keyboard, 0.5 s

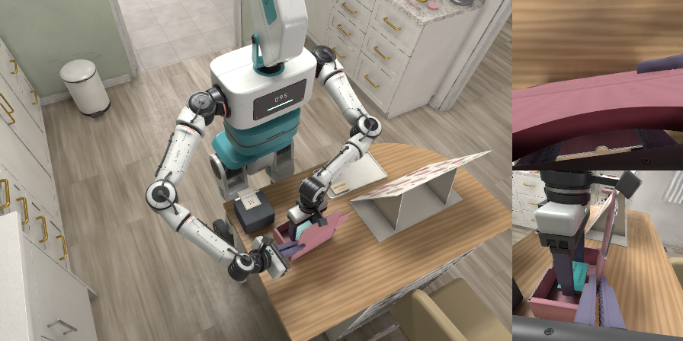R 156 1074 478, 73 50 48, 55 0 -84, 6. L 183 1134 561, 3 100 -4, -85 0 -52, 88. Base. Camera 1183, 1 81 59, 100 -1 0

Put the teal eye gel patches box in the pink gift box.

R> x6 L> f28 z14
